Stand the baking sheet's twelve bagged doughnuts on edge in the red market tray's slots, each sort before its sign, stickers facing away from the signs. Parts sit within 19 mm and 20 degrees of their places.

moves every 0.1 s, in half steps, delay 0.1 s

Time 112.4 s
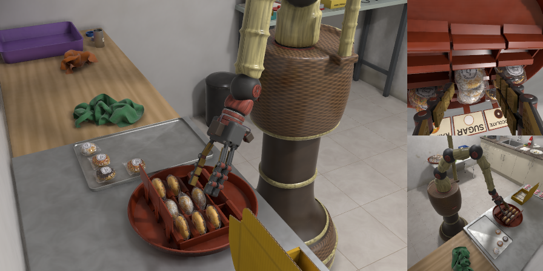C532 R501671468458574447560479423067e551525548

R497458519485536481505
R478470526474556472500
R463482539464572464500
R447488551459582461500
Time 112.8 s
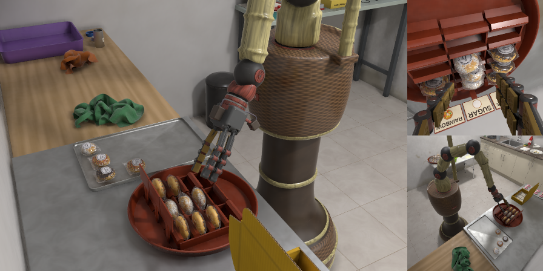C532 R500664471455574449537464414067e553520551

R437490560456586460500
R432494565453586463500e471506516
R433498567451586463500e468508513
R432502565452584465500
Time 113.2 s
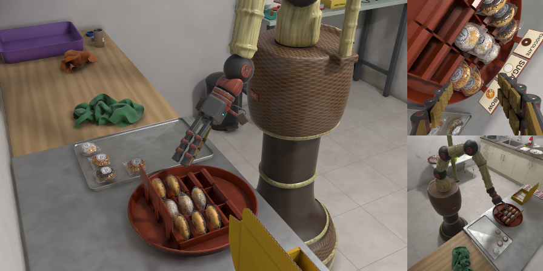C532 R488663482448573456472436428072e549520556

R431506566450584468500
R431510568449586470500
R433514567447586471500
R434518565445584473500
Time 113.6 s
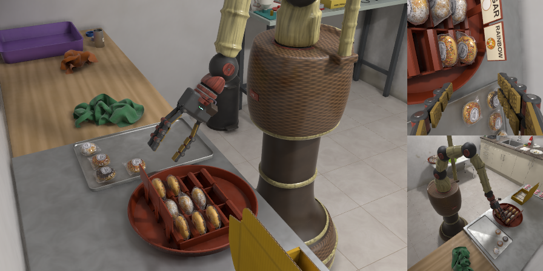C532 R473665495441572464427433486072e542522561

R438522562444584476500
R448522553442584478500
R458522544445580481500
R471520532453568486500
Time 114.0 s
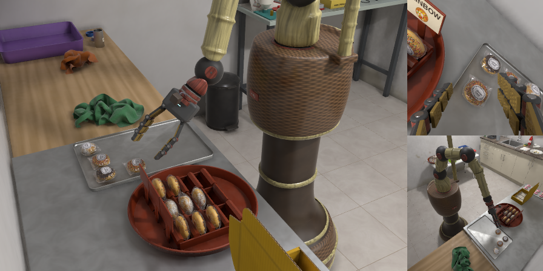C532 R460670507435571473429457556072e537528565

R481520524462554489500
R489514513476536494500
R494510510487518497500
R499502504494506500500
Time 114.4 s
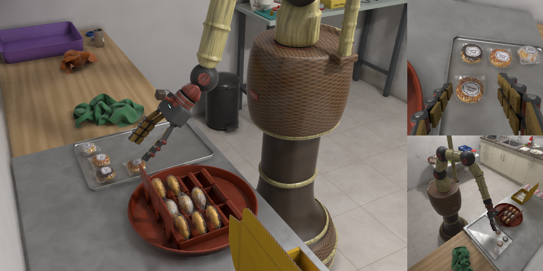C532 R455675512432571480456483588072e535533565

R502500506498502501500
hold
hold
R500502500500492500500
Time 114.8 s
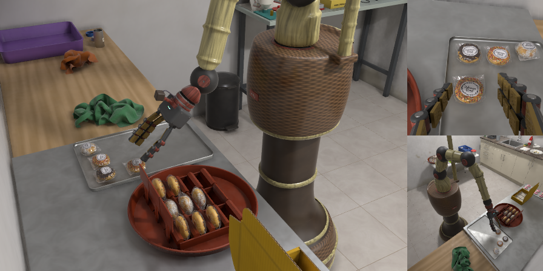C532 R454676513432570480459485590072e535534565

R497508497500484500500
R493518496500480500500
R490526494500480500500
R491534496500486500500
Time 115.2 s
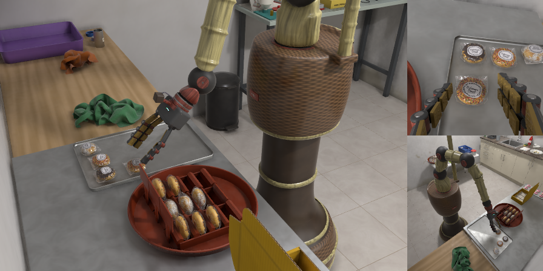C532 R453678512434570474451485586072e534537567

R491534498500492500497
R498528499
R501516502
R501504502
